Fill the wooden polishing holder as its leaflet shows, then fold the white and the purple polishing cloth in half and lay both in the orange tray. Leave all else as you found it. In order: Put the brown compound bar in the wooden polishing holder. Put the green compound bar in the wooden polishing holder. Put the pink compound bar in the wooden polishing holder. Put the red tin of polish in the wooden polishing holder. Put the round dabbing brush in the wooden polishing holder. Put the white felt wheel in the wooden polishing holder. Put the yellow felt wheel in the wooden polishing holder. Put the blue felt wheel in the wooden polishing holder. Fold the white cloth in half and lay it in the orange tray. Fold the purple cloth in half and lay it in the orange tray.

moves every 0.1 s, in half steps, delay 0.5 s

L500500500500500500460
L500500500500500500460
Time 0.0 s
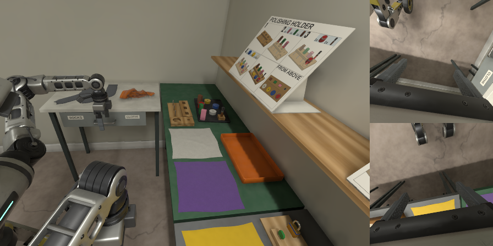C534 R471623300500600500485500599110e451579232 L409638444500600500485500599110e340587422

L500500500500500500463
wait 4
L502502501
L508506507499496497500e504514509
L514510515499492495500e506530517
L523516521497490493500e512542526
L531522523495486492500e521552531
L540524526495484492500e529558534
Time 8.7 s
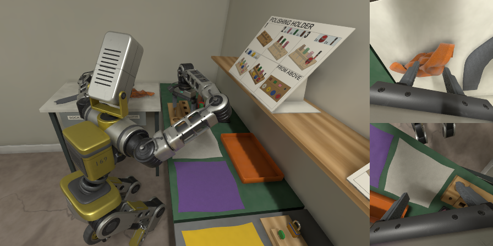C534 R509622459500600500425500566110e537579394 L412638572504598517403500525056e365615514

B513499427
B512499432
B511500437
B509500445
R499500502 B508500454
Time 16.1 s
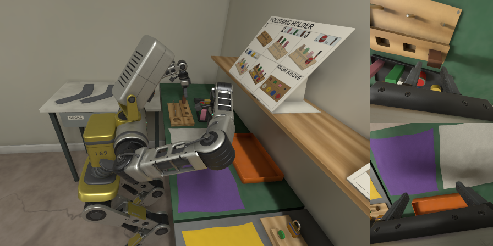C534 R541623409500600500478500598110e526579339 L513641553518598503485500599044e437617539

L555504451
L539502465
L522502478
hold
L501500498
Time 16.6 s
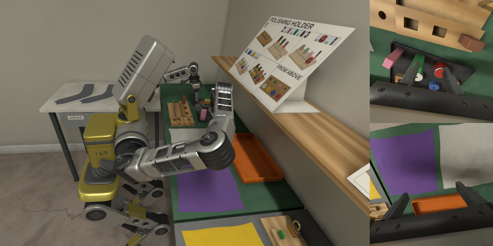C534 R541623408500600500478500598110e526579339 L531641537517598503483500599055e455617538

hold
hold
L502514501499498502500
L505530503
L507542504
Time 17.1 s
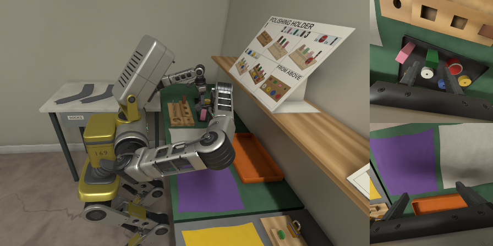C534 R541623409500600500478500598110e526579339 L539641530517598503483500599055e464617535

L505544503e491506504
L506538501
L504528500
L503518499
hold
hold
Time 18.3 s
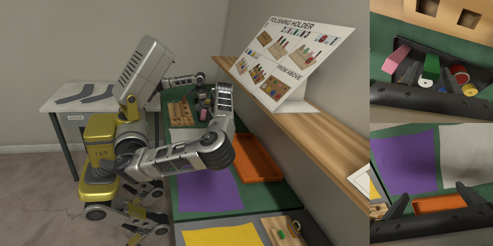C534 R541623408500600500478500598110e526579339 L541653531517599503482500598055e463620536

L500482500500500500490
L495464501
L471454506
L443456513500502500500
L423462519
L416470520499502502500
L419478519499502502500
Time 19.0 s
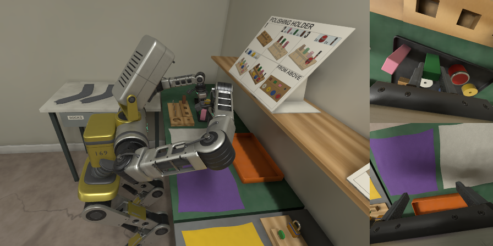C534 R541623409500600500478500598110e526579339 L541652531517599503482500598034e463620535

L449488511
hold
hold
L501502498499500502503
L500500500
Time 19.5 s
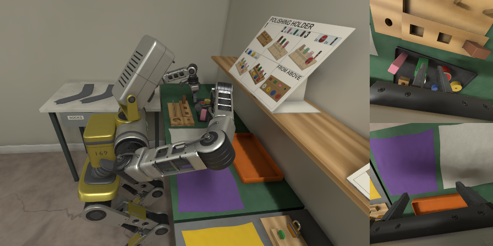C534 R541623409500600500478500598110e526579339 L525641534517599503483500599024e450617538

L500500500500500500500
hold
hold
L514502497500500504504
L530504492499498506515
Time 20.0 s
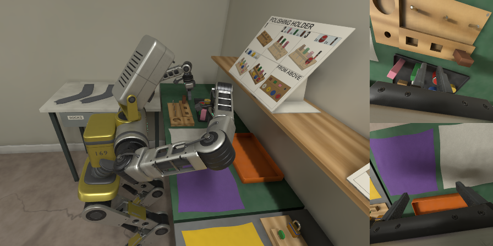C534 R541623408500600500478500598110e526579339 L519640535516599502484500599027e445617539

L549504488498498511500
L560506485498498515510
L565506481498498515500e584486476
L560506482499498513504e571476475
L547502488499498509500e550472479
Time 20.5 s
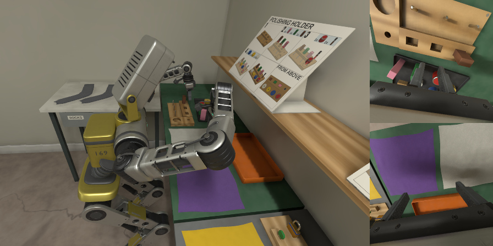C534 R541623409500600500478500598110e526579339 L520640535515599502484500599031e446617539

L532502493499498506500e535476484
L515500498
hold
hold
hold
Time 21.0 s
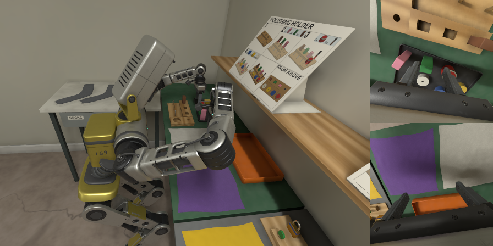C534 R541623408500600500478500598110e526579339 L535641531503600500482500598056e467614534

L500516500
L500530500
L498542499
L498544499
L498540499502502501500
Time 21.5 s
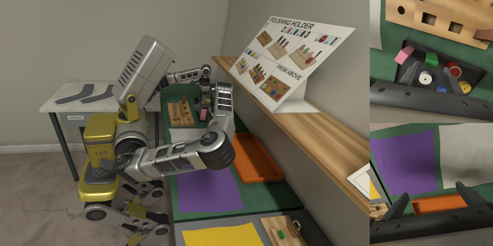C534 R541623409500600500478500598110e526579339 L539642530500600500481500598056e471611532

L500530500
L500516500500500500500
hold
hold
L500500500500500500470
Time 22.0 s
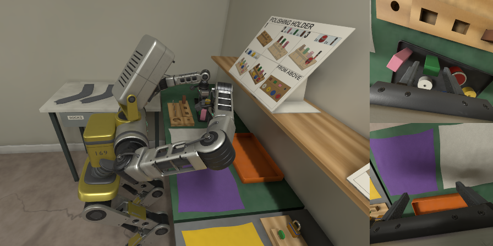C534 R541623409500600500478500598110e526579339 L539651530500600500481500598056e470615533

hold
hold
hold
hold
hold
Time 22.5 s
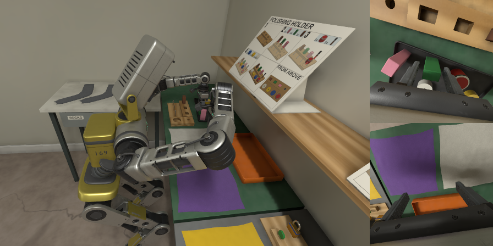C534 R541623408500600500478500598110e526579339 L539654530500600500482500598056e469616533

L500482500500500500490
L495464501
L473454507
L445456514500502500500
L426460519500502500500
L418468521500504500500
L420476520
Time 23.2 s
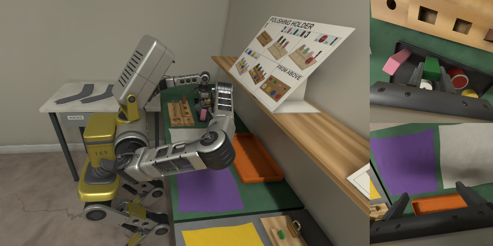C534 R541623409500600500478500598110e526579339 L539651530500600500481500598034e469616533

L429486518499502502500
L452502511
L475518506
L492524502
L497522501
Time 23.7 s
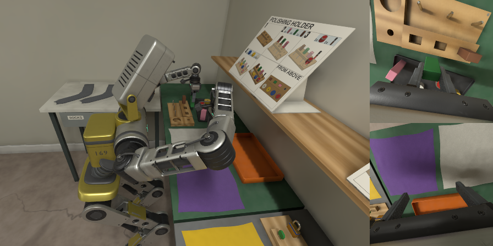C534 R541623409500600500478500598110e526579339 L522641534501600500484500599034e457614537

L500512500
hold
hold
L500504500500502500500
L500510500
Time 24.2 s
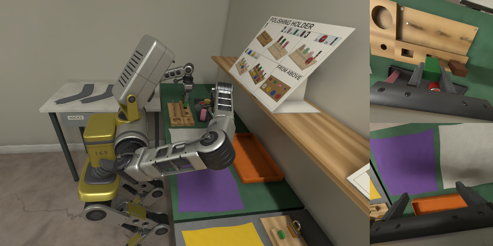C534 R541623409500600500478500598110e526579339 L513644536500600500484500599034e446615539

L500514500
L500516500
L500518500
L500518500
L500518500
L500518500
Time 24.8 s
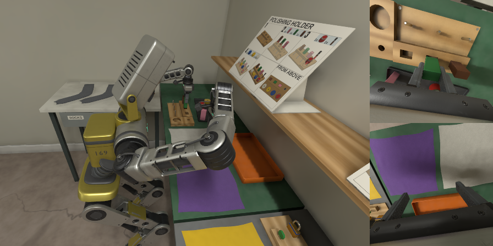C534 R541623409500600500478500598110e526579339 L513646536500600500485500599034e445616539

L500512500
hold
hold
L500502500501500498510
hold
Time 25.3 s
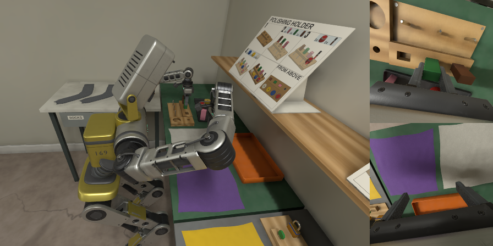C534 R541623409500600500478500598110e526579339 L513651536500600500485500599034e444617539

L500500500500500500500
hold
L500488500
L500472500
L505454496500502500500
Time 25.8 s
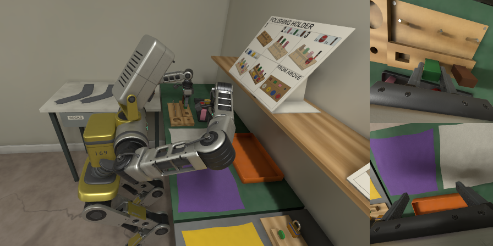C534 R541623408500600500478500598110e526579339 L513653536500600500485500599044e443617539

L511440490500504500500e524480496
L529448475500510496500
L553476455499522490500
L571498440498530487500
L574506435498530487500
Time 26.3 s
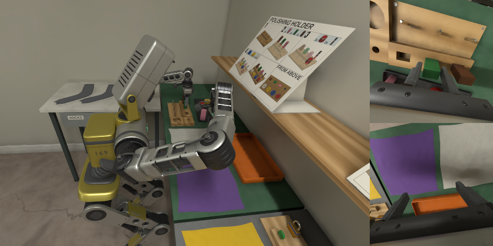C534 R541623409500600500478500598110e526579339 L513650536500600500485500599044e444616539

L573504436499530486500
L569504439501528487500
L558504451499524490500
L540502464498518492500
L524502479499510495500
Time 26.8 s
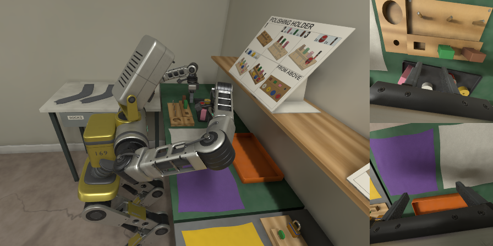C534 R541623409500600500478500598110e526579339 L523640527506600499500501600044e454613538

L510502492
hold
L500500500
hold
L500508500500502500500
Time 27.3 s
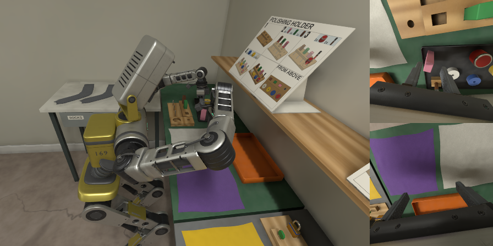C534 R541623408500600500478500598110e526579339 L540641513516599496524500597044e467613534

L503522499500504500500
L505534499500504500500
L507542500
L507542500500502500500
L505534499
L504522498
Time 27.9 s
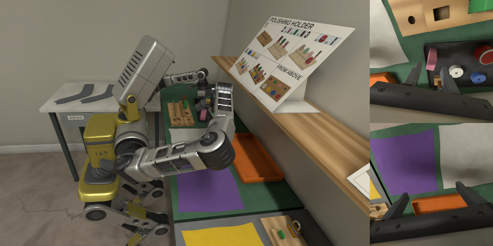C534 R541623408500600500478500598110e526579339 L542643512517598495526500596044e468614534

hold
hold
L500500500500500500470
hold
hold
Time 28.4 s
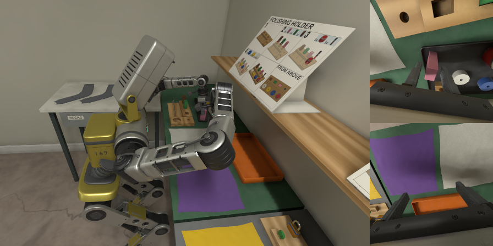C534 R541623409500600500478500598110e526579339 L543653511516599495528500596044e467617534

hold
hold
hold
L497476501
L493456503500502500500
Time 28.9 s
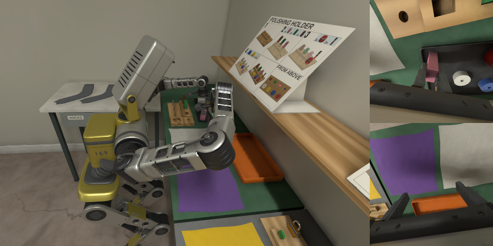C534 R541623408500600500478500598110e526579339 L543653511517598495528500596022e467618534

L487460502500514500500e495480501
L482474503500526500500
L475484506500534500500
L470488508500536500500
L468490507500538500500
L466488506500538500500
L466490506500538500500
